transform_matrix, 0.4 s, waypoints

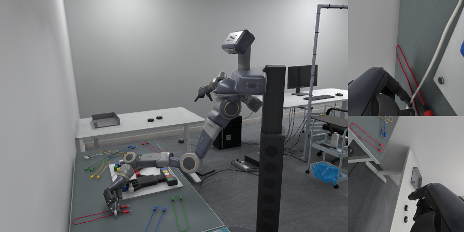R 351 -445 1093, 20 -61 -76, 95 31 0, 72, tips 15 -12 123, 15 106 124, 6 43 74, -10 40 66, -21 39 60. L 521 505 782, -46 57 -68, -77 -63 0, 0, tips 13 -35 125, 16 -57 127, 6 -45 63, -10 -43 56, -22 -42 51. Base. Camera -87 1321 1451, 34 -90 -25, -94 -35 -4
right matrix: -0.239 0.950 0.201 0.351 0.726 0.312 -0.613 -0.445 -0.645 -0.001 -0.764 1.093; gripper: 0.072; thumb: 0.015 -0.012 0.123; index: 0.015 0.106 0.124; middle: 0.006 0.043 0.074; ring: -0.010 0.040 0.066; little: -0.021 0.039 0.060
left matrix: 0.431 -0.775 -0.463 0.521 -0.529 -0.633 0.565 0.505 -0.731 0.001 -0.683 0.782; gripper: 0.000; thumb: 0.013 -0.035 0.125; index: 0.016 -0.057 0.127; middle: 0.006 -0.045 0.063; ring: -0.010 -0.043 0.056; little: -0.022 -0.042 0.051
base: 0.000 0.000 0.000

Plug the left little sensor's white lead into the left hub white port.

right matrix: -0.239 0.950 0.201 0.352 0.726 0.312 -0.612 -0.445 -0.644 -0.001 -0.765 1.092; index: 0.016 0.106 0.124; little: -0.021 0.038 0.060
left matrix: 0.431 -0.774 -0.463 0.520 -0.529 -0.633 0.566 0.505 -0.731 0.001 -0.682 0.786; thumb: 0.016 -0.050 0.121; index: 0.018 -0.042 0.121; middle: 0.006 -0.045 0.064; little: -0.021 -0.041 0.051
